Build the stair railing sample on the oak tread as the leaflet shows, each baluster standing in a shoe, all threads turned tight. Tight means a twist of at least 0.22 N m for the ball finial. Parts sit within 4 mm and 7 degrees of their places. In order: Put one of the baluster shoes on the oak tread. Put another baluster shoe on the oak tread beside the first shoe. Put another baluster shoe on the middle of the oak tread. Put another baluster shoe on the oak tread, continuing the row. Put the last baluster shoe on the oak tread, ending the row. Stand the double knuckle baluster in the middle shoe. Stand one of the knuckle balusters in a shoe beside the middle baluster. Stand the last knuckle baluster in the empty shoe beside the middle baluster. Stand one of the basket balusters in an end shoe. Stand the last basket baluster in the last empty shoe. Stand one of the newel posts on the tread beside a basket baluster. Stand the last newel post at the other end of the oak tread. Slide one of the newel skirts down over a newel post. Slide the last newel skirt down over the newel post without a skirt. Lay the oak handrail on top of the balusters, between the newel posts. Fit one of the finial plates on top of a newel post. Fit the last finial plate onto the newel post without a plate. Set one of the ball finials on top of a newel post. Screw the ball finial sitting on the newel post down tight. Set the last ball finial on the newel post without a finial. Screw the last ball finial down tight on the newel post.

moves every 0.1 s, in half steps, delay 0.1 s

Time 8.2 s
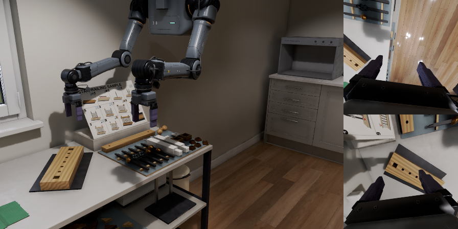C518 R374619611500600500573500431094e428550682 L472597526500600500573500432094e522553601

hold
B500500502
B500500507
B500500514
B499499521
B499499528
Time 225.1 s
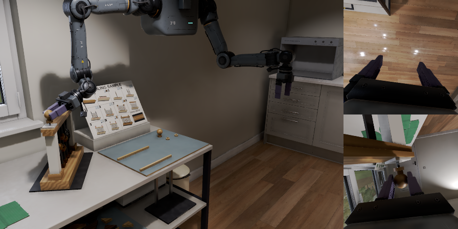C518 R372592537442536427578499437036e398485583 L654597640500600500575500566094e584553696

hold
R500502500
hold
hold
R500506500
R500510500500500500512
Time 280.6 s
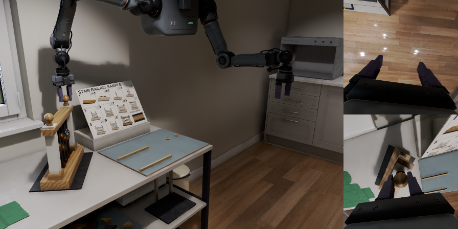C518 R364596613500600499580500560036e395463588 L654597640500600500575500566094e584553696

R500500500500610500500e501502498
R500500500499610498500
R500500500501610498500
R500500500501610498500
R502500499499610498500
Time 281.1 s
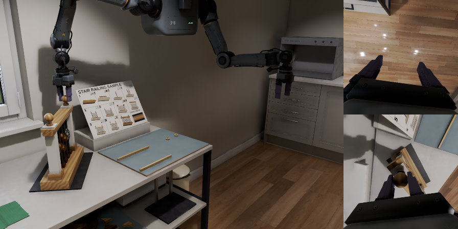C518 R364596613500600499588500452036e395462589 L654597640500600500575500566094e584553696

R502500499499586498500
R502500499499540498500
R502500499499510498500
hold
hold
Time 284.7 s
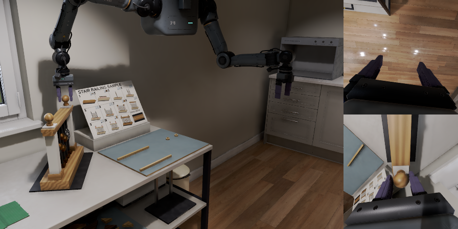C518 R364596613500600499406500465044e399468583 L654597640500600500575500566094e584553696

R500500500500400500500e500500500
R500500500498422501500
R500500500498462501500
hold
hold
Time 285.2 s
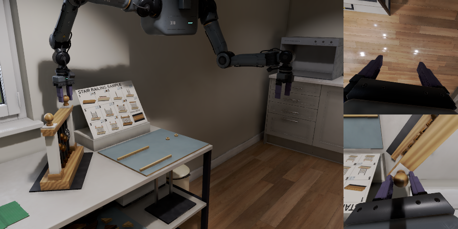C518 R364596613500600499447499415044e399468583 L654597640500600500575500566094e584553696

R500500500502502499482
hold
R500500500500500500500
R500500500
hold
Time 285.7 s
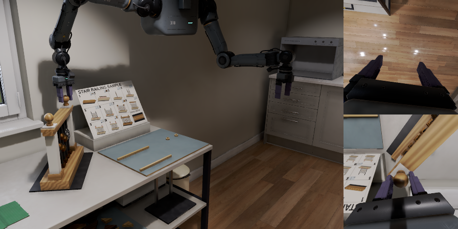C518 R364596613500600499447500416038e399468583 L654597640500600500575500566094e584553696

hold
R500500500500524500500
R500500500500570500500
R500500500500600500500
R500500500500608500500
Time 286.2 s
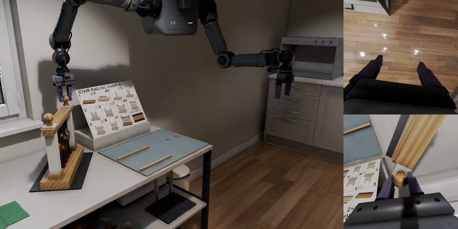C518 R364596613500600499415500447036e399468583 L654597640500600500575500566094e584553696

R500500500499610498500
R500500500499610498500
R501500502501610498500
R502500501501610498500
R502500501501610498500e492492510
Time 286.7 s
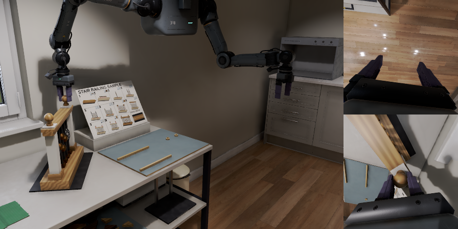C518 R364596613500600499407500537036e398467584 L654597640500600500575500566094e584553696

R502500499499610498500
R502500499499610498500
R502500499499610498500
R502500499499610498500
R502500499499610498500
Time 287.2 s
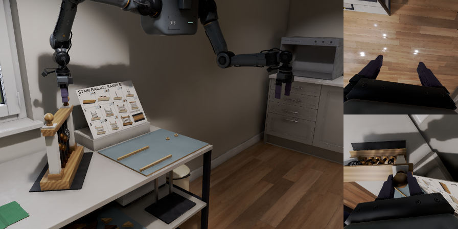C518 R364596614500600500486500599036e397465585 L654597640500600500575500566094e584553696

R500500500499610498500
R500500500499610498500
R500500500500610500500
R500500500500608500500
R500500500501610498500
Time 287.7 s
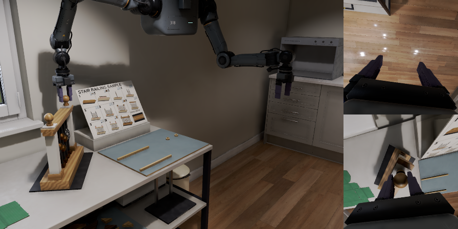C518 R364596614500600499584500554036e396464587 L654597640500600500575500566094e584553696

R500500500501610498500
R502500499501610498500
R502500499501610498500
R502500499499610498500e493490512
R500500500499610498500
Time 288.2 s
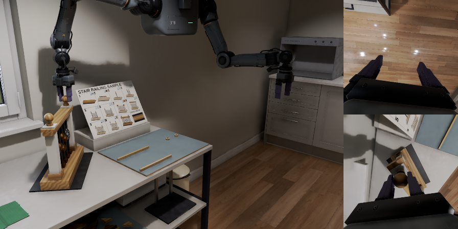C518 R364596614500600499593500463036e395463588 L654597640500600500575500566094e584553696

R500500500499584498500
R500500500499540498500
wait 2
R502500499499500498510
R502500499499500498508
hold
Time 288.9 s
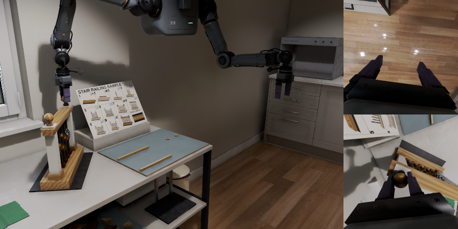C518 R364596614500600500564500424036e394462590 L654597640500600500575500566094e584553696

hold
hold
hold
R499500498500492500500
R500500500500456500500
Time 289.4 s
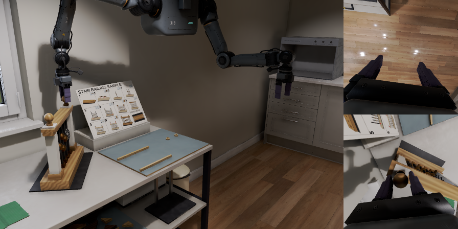C518 R364596614501600499565499424044e394462590 L654597640500600500575500566094e584553696

R500500500498420501500
R498500501498402501500
R500500500500398500500
R501500502501398502500
R502500499499398502500
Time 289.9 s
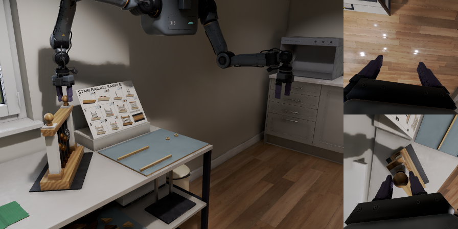C518 R364596613501600499600499494044e395464588 L654597640500600500575500566094e584553696

R500500500498400501500
R500500500500400500500
R500500500501398502500
R500500500500398500500
R500500500500398500500
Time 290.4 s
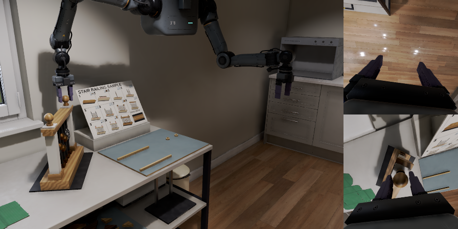C518 R364596613500600499569500572044e396465586 L654597640500600500575500566094e584553696

R500500500498398501500
R500500500498398501500
R500500500499398502500
R499500498499400502500
R500500500500400500500
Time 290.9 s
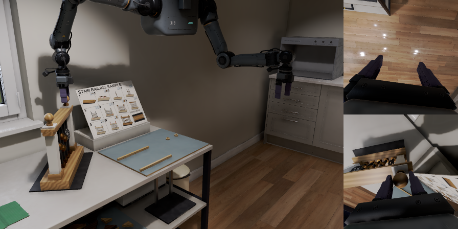C518 R364596613500600499479501598044e397466585 L654597640500600500575500566094e584553696

R500500500500398500500
R500500500500398500500
R500500500500398500500
R500500500498398501500
R500500500498400501500
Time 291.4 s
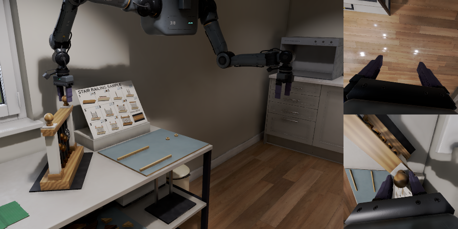C518 R364596613501600500408501538044e398467584 L654597640500600500575500566094e584553696

R501500502501400502500
R500500500501398502500
R500500500498398501500
R500500500498398501500
R500500500500406500500
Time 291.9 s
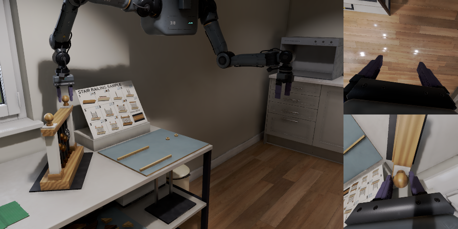C518 R364596613500600499421500438044e399468583 L654597640500600500575500566094e584553696

R500500500500442500500
R500500500500480500500
hold
R500500500500500500482
hold
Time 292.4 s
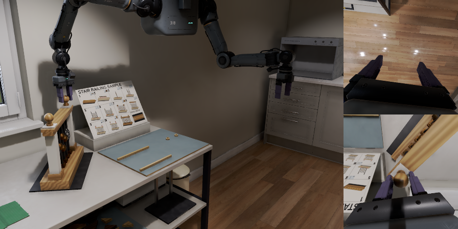C518 R364596613500600499448500414044e399469582 L654597640500600500575500566094e584553696

hold
hold
R500500500500508500500
R500500500500546500500e494494508
R500500500500588500500
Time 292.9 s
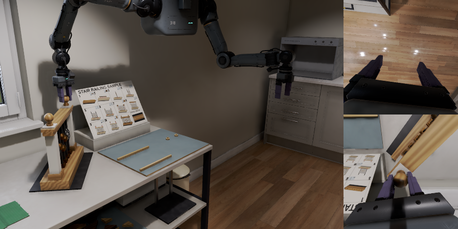C518 R364596613500600499436500423036e399468583 L654597640500600500575500566094e584553696

R500500500502606499500
R500500500501610498500
R500500500499610498500
R501500502499610498500
R502500501501610498500
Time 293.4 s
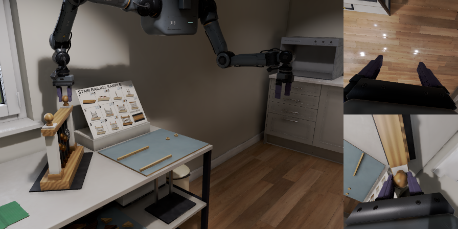C518 R364596613500600499401500515036e398467584 L654597640500600500575500566094e584553696

R502500501501610498500
R502500499501610498500
R502500499499610498500
R502500499499608498500
R502500499499608498500
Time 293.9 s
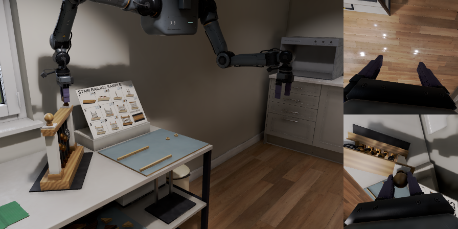C518 R364597613500600500454500589036e397466585 L654597640500600500575500566094e584553696

R500500500499610498500
R500500500499610498500
R500500500499610498500
R500500500500610500500
R500500500500610500500e496492507
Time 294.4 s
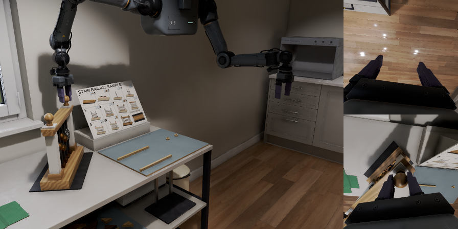C518 R364597614501600499554500584036e397466586 L654597640500600500575500566094e584553696

R500500500500610500500
R500500500500610500500
R500500500501610498500
R500500500501610498500
R502500499499610498500
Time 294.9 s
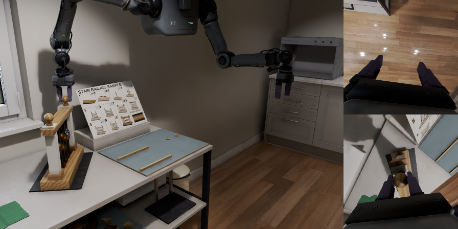C518 R364597614500600499599500485036e395464588 L654597640500600500575500566094e584553696

R502500499499610498500e491494513
R502500499499602498500
R502500499499562498500
R500500500499522498500
hold
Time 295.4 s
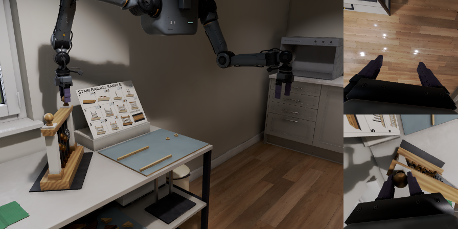C518 R364597614500600499567500425036e394462590 L654597640500600500575500566094e584552696

hold
R502500499499500498510
R502500499499500498508
hold
hold
R500500500500492500500
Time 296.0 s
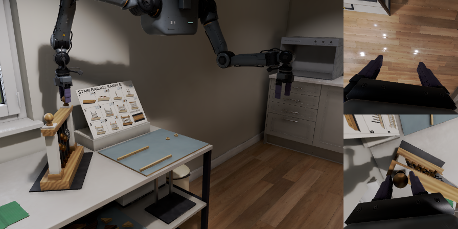C518 R364597613500600499566499425046e394462590 L654597640500600500575500566094e584552696

R500500500500454500500
R500500500500416500500
R500500500498398501500
R500500500498394501500
R500502500500394500500
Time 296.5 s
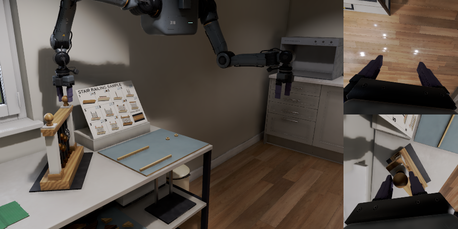C518 R364597614501600499598499479044e395463588 L654597640500600500575500566094e584552696

R499500498501394502500
R500500500499394502500
R500500500498394501500
R500500500500394500500
R500500500500394500500
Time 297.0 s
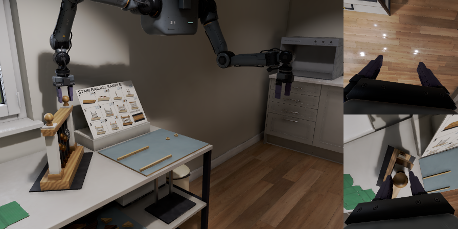C518 R364597613500600499570500572044e396465586 L654597640500600500575500566094e584552696

R500500500500394500500
R500500500499396502500
R500500500499396502500
R500500500500394500500
R500500500500394500500
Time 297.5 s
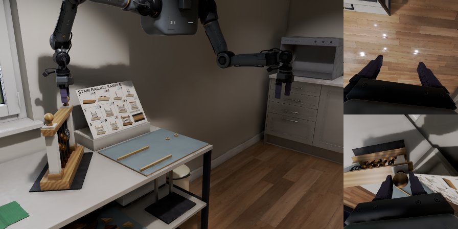C518 R364597613500600499477501597044e397466585 L654597640500600500575500566094e584552696

R500500500498394501500
R500500500498394501500
R500500500500394500500
R500500500501394502500
R500500500499394502500
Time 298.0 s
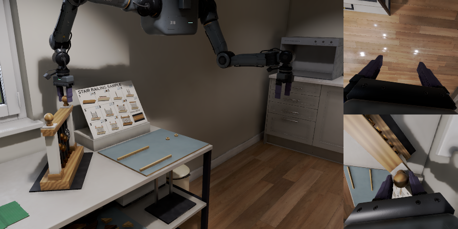C518 R364597613501600499405501532044e398467584 L654597640500600500575500566094e584552696

R500500500500394500500
R500500500500394500500
R498500501500396500500
R500500500500396500500
R500500500498394501500
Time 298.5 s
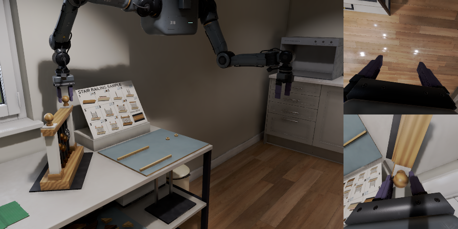C518 R364597613500600500429500430044e399468583 L654597640500600500575500566094e584552696

R500500500498394501500
R500500500500394500500
R500500500501402502500
R499500498500438500500
R500500500500478500500
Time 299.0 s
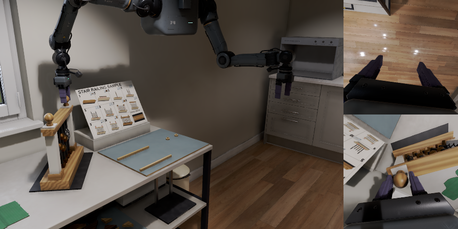C518 R364597613500600499505499400044e399469582 L654597640500600500575500566094e584552696

hold
R500500500500500500482
R500500500
hold
hold
hold
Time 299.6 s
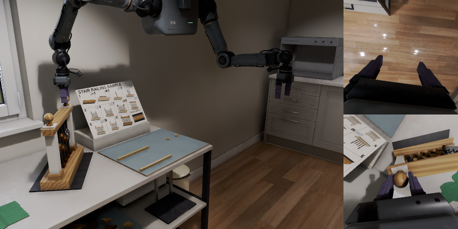C518 R364597613500600499509499400037e399469582 L654597640500600500575500566094e584552696

hold
R500500500500508500500
R500500500500546500500
R500500500500586500500
R500500500500602500500e494494508
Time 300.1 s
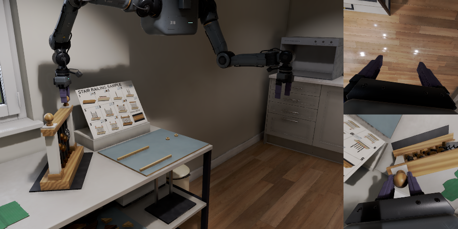C518 R364597613500600499494499400036e399469582 L654597640500600500575500566094e584552696

R500500500499604498500
R500500500499606498500
R500500500502606499500
R500500500502606499500
R501500502501606498500
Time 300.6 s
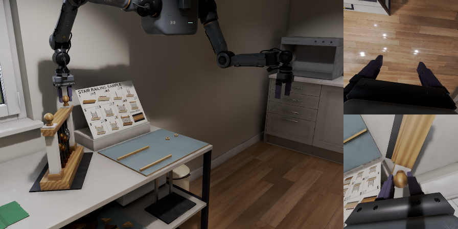C518 R364597613500600499413500450036e398468583 L654597640500600500575500566094e584552696

R501500502499606498500
R502500501499604498500
R502500501501604498500
R502500501501606496500
R502500499499606496500
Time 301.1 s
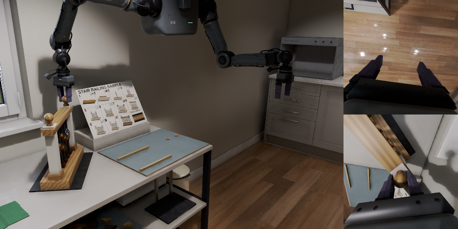C518 R364597613499600499411500546036e398467584 L654597640500600500575500566094e584552696

R502500499499606498500
R502500499499606498500
R502500499499606498500e492496510
R500500500499606498500
R500500500499606498500
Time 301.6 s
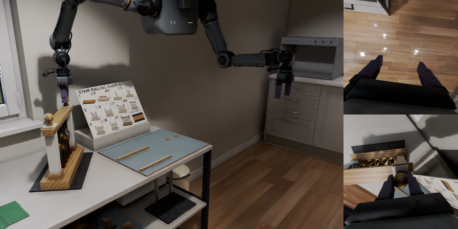C518 R364597613500600500502500600036e397466586 L654597640500600500575500566094e584552696

R500500500499606498500
R500500500500604500500
R500500500500604500500
R500500500500606500500
R502500499501606498500
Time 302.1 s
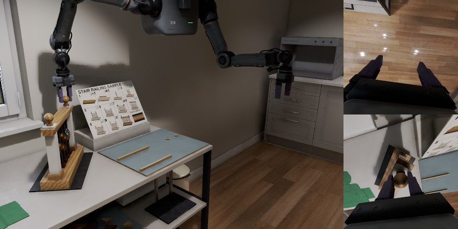C518 R364597613500600499585500553036e396465587 L654597640500600500575500566094e584552696

R500500500501606498500
R502500499501606498500
R502500499499606498500
R502500499499606498500e493490512
R500500500499598498500
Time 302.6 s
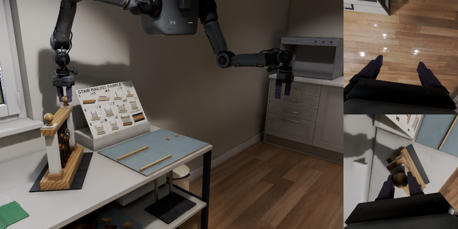C518 R364597613499600499590500456036e395463589 L654597640500600500575500566094e584553696

R502500499499560498500
R502500499499520498500
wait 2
R500500500499500498510
R500500500499500498508
hold
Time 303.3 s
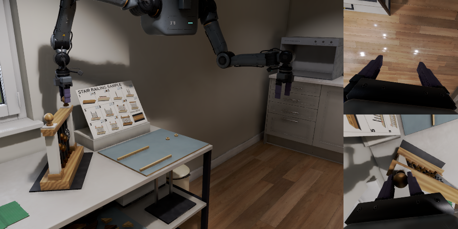C518 R364597613500600500568500426036e394462590 L654597640500600500575500566094e584553696

hold
hold
hold
R500500500500476500500
R500500500498434501500
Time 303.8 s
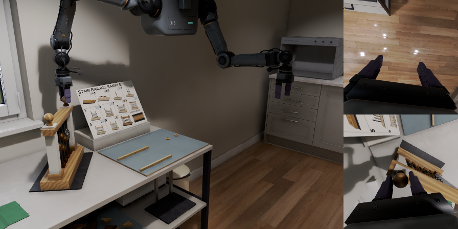C518 R364597613500600500568499426044e394463590 L654597640500600500575500566094e584553696

R502500499498404501500
R502500499500396500500
R500500500500394500500
R498500501500394500500
R500500500498394501500
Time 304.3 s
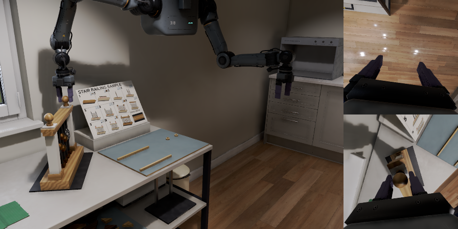C518 R364597613501600499600499501044e395464588 L654597640500600500575500566094e584553696

R500500500499394502500
R500500500499394502500
R500500500500394500500
R500500500500394500500
R500500500501394502500
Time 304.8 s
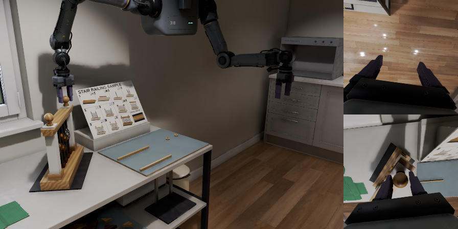C518 R364597613501600499552500585044e397466586 L654597640500600500575500566094e584553696

R500500500499394502500
R500500500498394501500
R500500500500394500500
R499500498500394500500
R500500500500396500500
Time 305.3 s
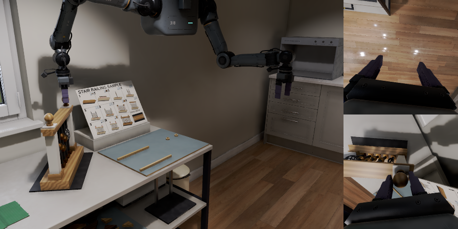C518 R364597613500600499456501590044e397467585 L654597640500600500575500566094e584553696

R500500500498396501500
R500500500498394501500
R500500500501394502500
R500500500501394502500
R500500500498394501500
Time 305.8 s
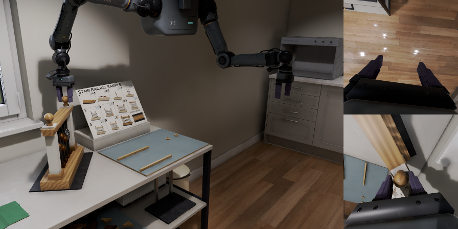C518 R364597613500600500400500501044e398468583 L654597640500600500575500566094e584553696

R500500500498394501500
R500500500500394500500
R500500500500394500500
R500500500500394500500
R500500500500394500500
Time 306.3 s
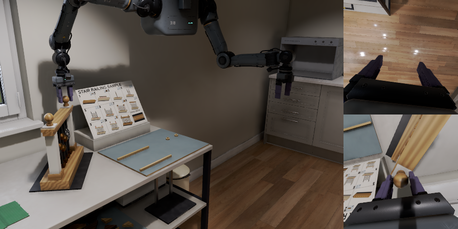C518 R364597614501600499446500416044e399469582 L654597640500600500575500566094e584553696

R500500500498394501500
R500500500498418501500
R500500500501462502500
hold
hold
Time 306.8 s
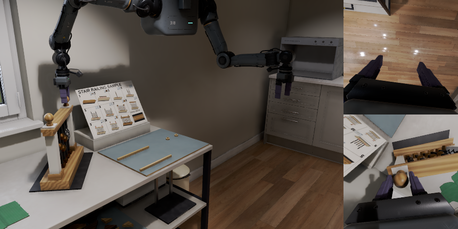C518 R364597613500600499511499401044e399469582 L654597640500600500575500566094e584553696

R500500500499500498482
hold
hold
hold
hold
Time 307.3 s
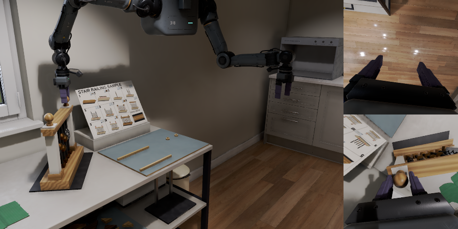C518 R364597613501600499511499401044e399470582 L654597640500600500575500566094e584553696

hold
hold
hold
R500500500500526500500e499494502
R500500500500568500500
R500500500502596499500
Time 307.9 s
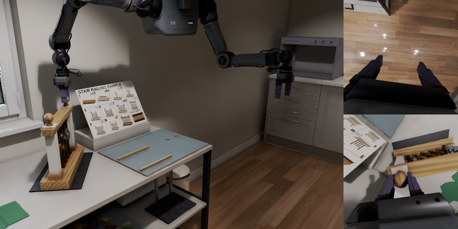C518 R364597613501600499496499400036e399469583 L654597640500600500575500566094e584553696

R500500500502606499500
R501500502502606499500
R501500502502606499500
R501500502501606498500
R501500502501606498500
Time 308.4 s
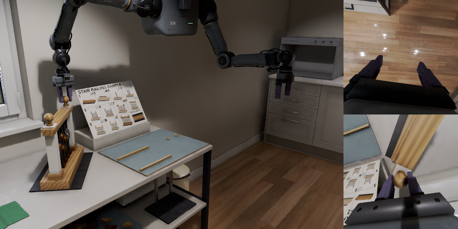C518 R364597613500600499419499441036e399468583 L654597640500600500575500566094e585553696

R501502502501608498500
R501502502501608498500
R502502501501606498500
R502502501501606496500
R502500501499606496500
